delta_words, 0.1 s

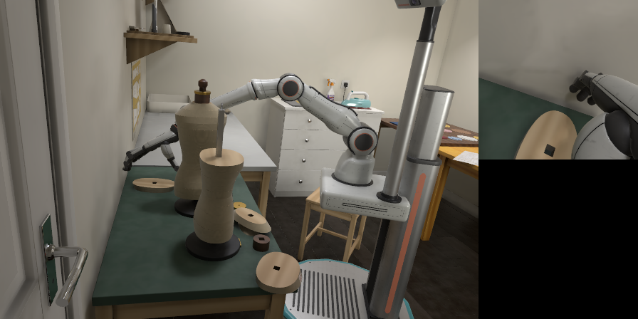R -306 552 1356, 0 98 -21, -100 0 -1, 136, tips 21 -52 151, 30 183 150, 6 178 152, -19 181 146, -47 172 125. Base. Camera 608, 3 32 95, 100 -8 0

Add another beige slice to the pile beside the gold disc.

R down 2 near 1 tipaway 0t500502500i500496503m500504500r501501501l504502497 B500500500
